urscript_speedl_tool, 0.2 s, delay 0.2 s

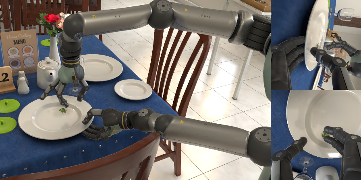R -174 659 949, 1 100 -1, -91 0 -42, 38, tips 0 -29 145, 23 26 146, 0 26 146, -23 103 129. L -110 683 852, -87 36 33, -33 -93 14, 10, tips 0 -3 140, 23 -31 146, 0 -30 146, -23 -30 146. Camera 731, 5 53 84, 100 -9 0

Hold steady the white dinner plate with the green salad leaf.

speedl(in_tool([0.000, 0.000, 0.000, 0.00, 0.00, 0.00]), a=5) # right
rq_move(179) # right
set_thumb([0.000, 0.000, 0.000]) # right
set_index([0.000, 0.000, 0.000]) # right
set_middle([0.000, 0.000, 0.000]) # right
set_ring([0.000, 0.000, 0.000]) # right
speedl(in_tool([0.000, 0.000, 0.000, 0.00, 0.00, 0.00]), a=5) # left
rq_move(253) # left
set_thumb([0.000, -0.005, 0.001]) # left
set_index([0.000, 0.012, 0.000]) # left
set_middle([0.000, 0.006, 0.000]) # left
set_ring([0.000, 0.006, 0.000]) # left
